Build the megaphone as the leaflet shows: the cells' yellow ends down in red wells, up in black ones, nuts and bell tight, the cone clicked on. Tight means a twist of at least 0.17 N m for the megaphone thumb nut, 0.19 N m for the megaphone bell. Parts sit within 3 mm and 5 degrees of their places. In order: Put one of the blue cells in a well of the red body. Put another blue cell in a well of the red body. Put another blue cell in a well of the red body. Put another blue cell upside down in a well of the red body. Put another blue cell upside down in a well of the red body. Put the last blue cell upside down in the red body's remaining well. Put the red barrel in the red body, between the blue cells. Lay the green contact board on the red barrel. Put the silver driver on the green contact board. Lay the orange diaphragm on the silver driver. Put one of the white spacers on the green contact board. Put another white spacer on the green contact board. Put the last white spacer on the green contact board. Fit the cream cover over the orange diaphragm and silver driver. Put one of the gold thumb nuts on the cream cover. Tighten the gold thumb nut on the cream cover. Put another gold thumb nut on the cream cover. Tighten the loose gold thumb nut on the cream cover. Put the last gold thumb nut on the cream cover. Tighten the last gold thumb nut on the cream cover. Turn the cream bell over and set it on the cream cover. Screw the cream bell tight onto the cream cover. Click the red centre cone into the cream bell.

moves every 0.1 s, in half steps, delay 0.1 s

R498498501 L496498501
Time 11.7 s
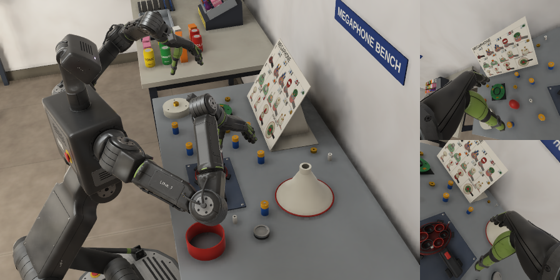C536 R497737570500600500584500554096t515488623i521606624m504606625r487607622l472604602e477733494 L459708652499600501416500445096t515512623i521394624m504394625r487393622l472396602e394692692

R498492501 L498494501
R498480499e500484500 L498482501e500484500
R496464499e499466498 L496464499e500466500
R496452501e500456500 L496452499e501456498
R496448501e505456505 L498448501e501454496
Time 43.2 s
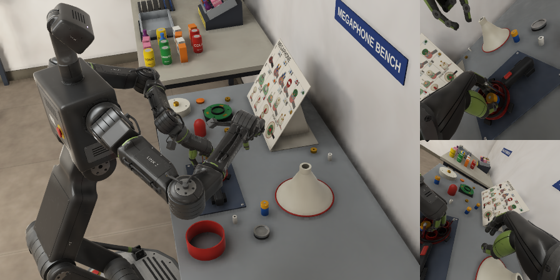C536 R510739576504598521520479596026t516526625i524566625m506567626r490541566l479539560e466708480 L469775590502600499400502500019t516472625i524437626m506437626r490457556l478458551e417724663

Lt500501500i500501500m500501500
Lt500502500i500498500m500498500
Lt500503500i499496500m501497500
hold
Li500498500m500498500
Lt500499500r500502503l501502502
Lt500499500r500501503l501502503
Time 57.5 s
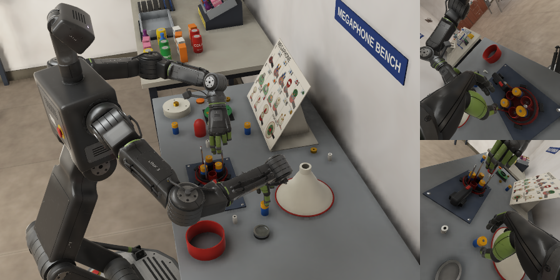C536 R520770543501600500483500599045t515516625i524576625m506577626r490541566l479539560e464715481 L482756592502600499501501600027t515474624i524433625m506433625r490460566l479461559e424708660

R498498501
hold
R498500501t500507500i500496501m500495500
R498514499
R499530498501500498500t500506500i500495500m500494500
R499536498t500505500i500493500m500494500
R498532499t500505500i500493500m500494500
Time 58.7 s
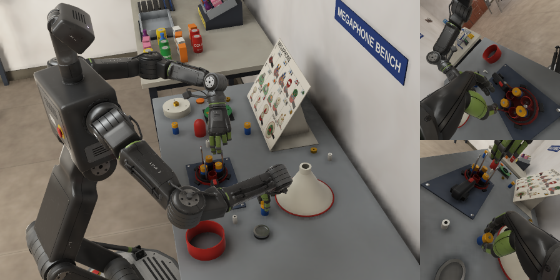C536 R521778543502600501483500599021t515527625i524563626m506562626r490541566l479539560e464719483 L482756592502600498501501600027t515474624i524433625m506433625r490460566l479461559e424708660

Rt501515495i498494497m500495497r500500497l500500498
Rt502520494i499491497m499493497l501500497
Rr500500497
Rr500500497l501501497
Rm500492497r500500497
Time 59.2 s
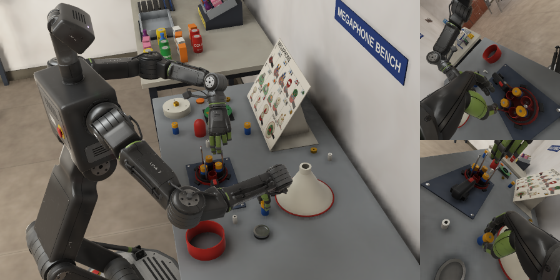C536 R521778543502600501483500599018t515530624i525563625m506562625r490540562l479539556e464719483 L482756592502600499501501600027t515474624i524433625m506433625r490460566l479461559e424708660

Rr500500497l500500498
Rr500500497l500500498
hold
Rt502517495r500501498l500501498 Lt500504501i499494502m500504498
Lt500515502i498482503m499516486
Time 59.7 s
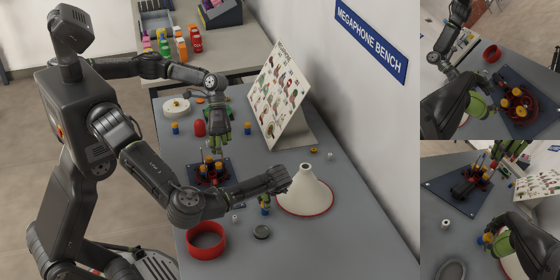C536 R521778543502600501483500599018t515530624i525563625m506562625r490540558l479540553e464719483 L482756592502600499501501600028t515475624i524431626m506433625r490460566l479461559e424708660

Lt500527501i496471501m499521470
Rr499501499l500501499 Lt500531498i493471497m501518459
Lt501523497i494481496m501507466
Li496491497m501502484
Ri498491497r500501499l500501499 Lm500501494
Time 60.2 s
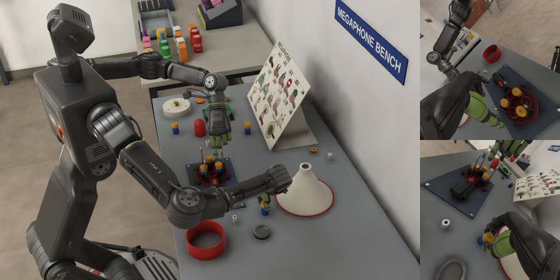C536 R521778543502600501483500599018t515530624i525563625m506562625r490542557l478541551e464719483 L482756592502600499501501600070t515511623i516395624m506456577r490460566l479461559e424708661

Lm500500497
R496492501 L497496503496498499500t500495501i500505502
R496470501 L497490520485490502500t500489501i500512502e487504525
R495444503 L494482538474482505500t500485501e472512548
R494424513502504507500e509472496 L493476556461474506500t499488500i499512500e455532565
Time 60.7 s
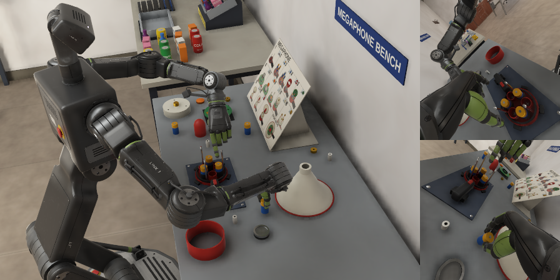C536 R521773543502600501483500599018t515530624i525563625m506562625r490543556l478542551e464716481 L482754596501599488493512599055t516501625i516405626m506456574r490460566l479461559e420709667

R490414528508510517500 L490472566450468507500t499489500i499510500
R485422554514520531500 L491472572448466509500t500494500i500510500
R480436575519526545500 L491472570448466509500t500494500i500503500
R479446585521530551500 L492472568445466510500t500496500i500503500
R478452587523532552500 L492474568445466510500i500504500
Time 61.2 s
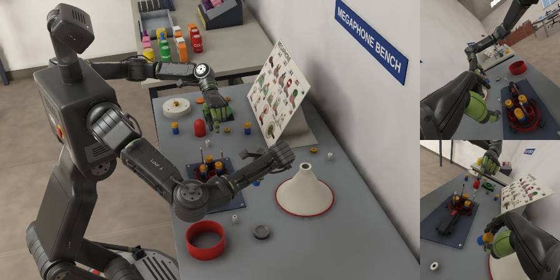C536 R516754559472594517505484599018t515530624i525562625m506562625r490543556l478542551e469718487 L480746612504583444463553576038t515489624i515416626m506456574r490460566l479461559e401725683

R476456587523532552500 L490474568446466508500i500503500e428556522
R474458586523532552500 L488474565448466509500t501492499i501508499m500500498r500500498l500500498
R474460586524532550500 L489474563446464508500t500498500i500503500m501500500r499500500l501500500
R472462586524532550500 L490474561445464510500t500501500i500499500m500500501r500500501l500500501
R472464586523532552500e492528514 L490476561445466510500m500500501e436572470
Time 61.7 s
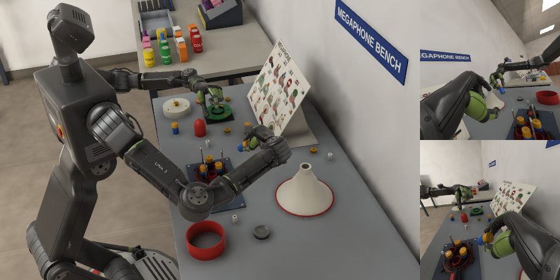C536 R508742584441565548543475586018t515530624i525562625m506562625r490543556l478542551e469727493 L479738629523548415440575526031t515485624i515422626m506457574r490460565l479461559e381740686

R472464588523532552500e492528512 L490476559446466508500r500500501e441580449
R470466587523530552500e490532514 L492476554446466508500e448574440
R468466587523532552500 L495476548446466508500e455564438
R469468585522532549500 L505476528450468507500e474556429
R470470581520530547500 L518480503459474505500e494546430
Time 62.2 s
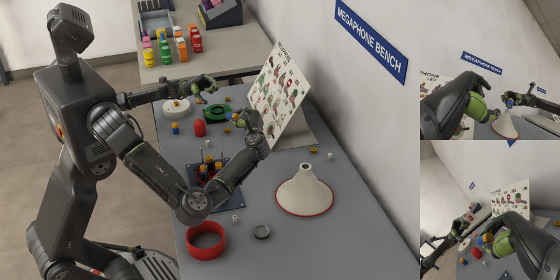C536 R501731609438521576575488565018t515530624i525562625m506562625r490543556l478542551e466734497 L479730642548508413434569470034t515487624i515420626m506456574r490460566l478461560e368758671

R476476566517524538500 L525486478476484504500e514528448
R483482547514518526500 L526494464e523512469
R489490526506510514500 L516496473e517502484
L503498490e507500496
L496498499e502500501
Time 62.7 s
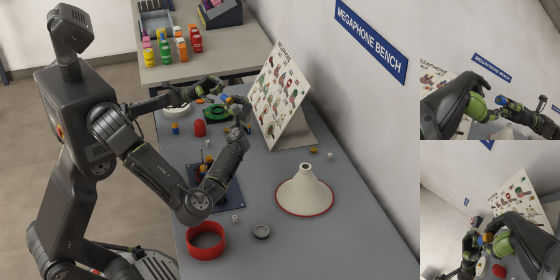C536 R498727620447500585585500553018t515530624i525562625m506562625r490543556l478542551e467737500 L485728637554500416436564458034t515487624i515420626m506456574r490460566l478461560e371762663

Le502500501
hold
hold
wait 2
L509494484498498499500t500494500i500505500
L520492466
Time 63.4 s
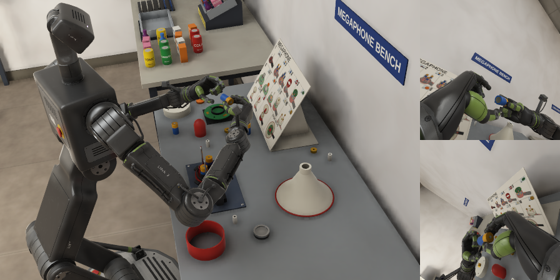C536 R498727620447500584584499553018t515530624i525562625m506562625r490543556l478542551e467737500 L485728636555500416436564458033t515487624i515420626m506456574r490460566l478461560e372762662

L523494461501498498500i500505500
L519496468t500496500i500505500
L509498482t500496500i500505500
L502498494t500496500i500506500
Lt500496500i500506500
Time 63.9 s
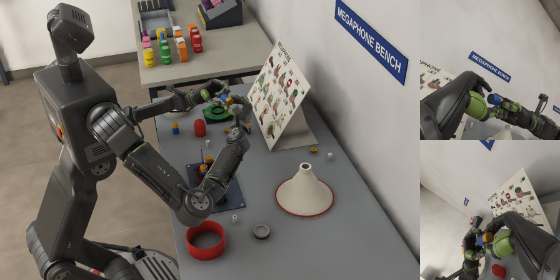C536 R498727620447500584584500553018t515530624i525562625m506562625r490543556l478542551e467737500 L490727628555499417437565457021t515479624i515428626m506457574r490460566l478461560e377762658

Lt500496500i500506500
Lt500496500i500506500
Lt500496500i500506500
Lt500495500i500506500
Lt500499499i500503499
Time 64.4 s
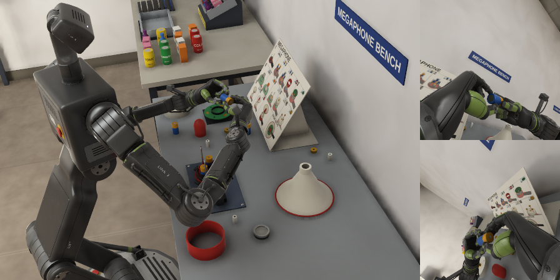C536 R498727620446500584584499554018t515530624i525562625m506562625r490543556l478542551e467737500 L491727628556499417437565457012t515474625i515436626m506457574r490460566l478461560e377762658

Lt500493498i501509497m500500499r500500499l501500499
Lt501486496i502515495m500500497r500500497l501500497
Lt501482495i503517494
Lm500500497r500500497l501500497
Rt502513497i498493498m500493497 Li503517494m500500497r500500497l501500497
